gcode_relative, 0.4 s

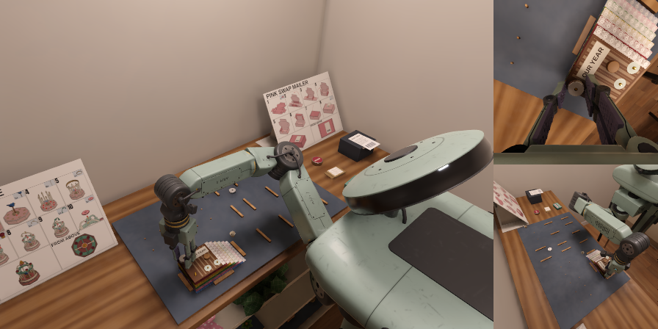R 555 270 905, 0 0 -100, -88 -47 0, 32. Base. Camera -26 522 1685, 62 -51 -60, -64 -77 1

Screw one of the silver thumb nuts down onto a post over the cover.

G91 G1 X0.0 Y-0.2 Z-0.7 A0.0 B-0.1 C25.2 S32.1
